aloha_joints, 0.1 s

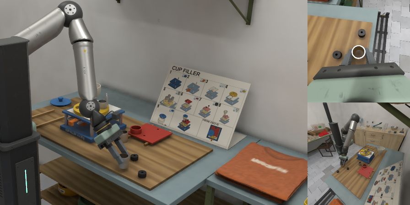R joints 100 55 -38 130 -1 -28 -130, -356 -299 860, -63 -17 -75, -27 96 0, 39. Torso joints 594. Base. Camera -1266 688 1590, 58 -73 -35, -77 -64 5
[1.742, 0.955, -0.659, 2.268, -0.014, -0.489, -2.276, 0.36, 0.594, 0.000, 0.000, 0.000]

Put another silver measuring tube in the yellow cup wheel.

[1.702, 0.888, -0.677, 2.307, -0.004, -0.463, -2.307, 0.27, 0.594, 0.000, 0.000, 0.000]
